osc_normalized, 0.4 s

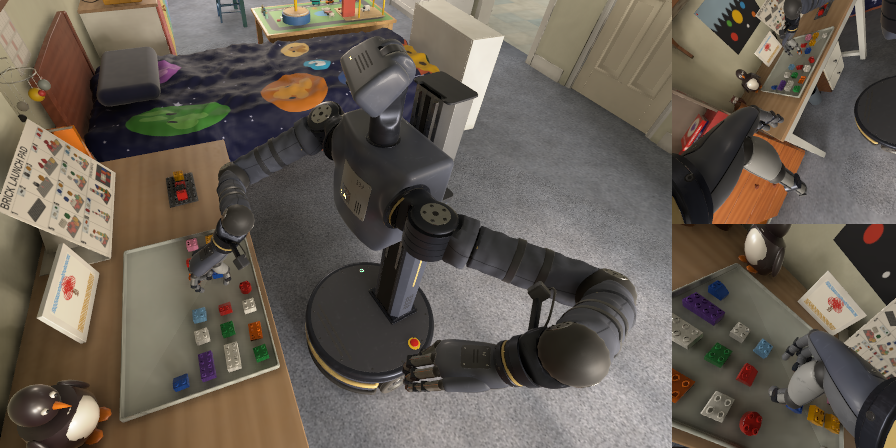R 517 -33 86, 0 0 -100, 99 -12 0, 30, tips 15 15 124, 15 78 126, 6 43 74, -10 40 66, -21 39 60. L 222 470 284, 0 0 -100, -71 70 0, 96, tips 15 12 123, 21 -106 124, 4 -106 125, -13 -107 122, -28 -104 102. Base. Camera 499 571 902, -33 -58 -74, -88 48 2

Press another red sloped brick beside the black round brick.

[-0.026, 0.202, -0.179, 0.010, -0.007, 0.011, 0.37, 0.000, 0.000, 0.000, 0.000, 0.000, 0.000, 0.000, 0.000, 0.000, 0.000, 0.000, 0.000, 0.000, 0.000, 0.000, 0.000, 0.000, 0.000, 0.000, 0.000, 0.000, -1.00, 0.000, 0.000, 0.000, 0.000, 0.000, 0.000, 0.000, 0.000, 0.000, 0.000, 0.000, 0.000, 0.000, 0.000, 0.000, 0.000, 0.000, 0.000]
